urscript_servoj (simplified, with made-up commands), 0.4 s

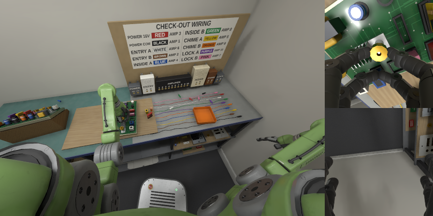R joints 56 -15 89 41 65 -154 -2, 319 -543 126, 0 0 -100, 98 20 0, 126, tips 18 -74 147, 18 74 147, -18 74 147, -18 -74 147. L joints 17 -8 65 59 80 -165 -136, 484 301 77, -3 -8 -100, 96 -28 0, 19, tips 19 17 147, 18 -18 147, -18 -6 142, -18 6 143. Torso joints 729. Base. Camera 108 6 709, 62 5 -79, 9 -100 0
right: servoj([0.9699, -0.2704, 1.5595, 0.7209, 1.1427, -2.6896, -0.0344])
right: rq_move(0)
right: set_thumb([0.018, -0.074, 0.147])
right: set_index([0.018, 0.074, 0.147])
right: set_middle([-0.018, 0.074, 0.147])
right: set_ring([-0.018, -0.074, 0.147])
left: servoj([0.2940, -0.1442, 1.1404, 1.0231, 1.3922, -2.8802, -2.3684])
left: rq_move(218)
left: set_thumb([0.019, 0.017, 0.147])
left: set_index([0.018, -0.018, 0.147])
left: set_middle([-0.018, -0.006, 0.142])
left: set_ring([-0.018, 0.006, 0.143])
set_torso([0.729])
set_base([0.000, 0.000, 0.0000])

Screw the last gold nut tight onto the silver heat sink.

left: servoj([0.2918, -0.1677, 1.2043, 0.9598, 1.3657, -2.8804, -2.7761])
left: rq_move(248)
left: set_thumb([0.018, 0.002, 0.141])
left: set_index([0.018, 0.003, 0.139])
left: set_middle([-0.018, 0.001, 0.139])
left: set_ring([-0.018, 0.000, 0.140])
set_base([0.000, 0.000, 0.0002])
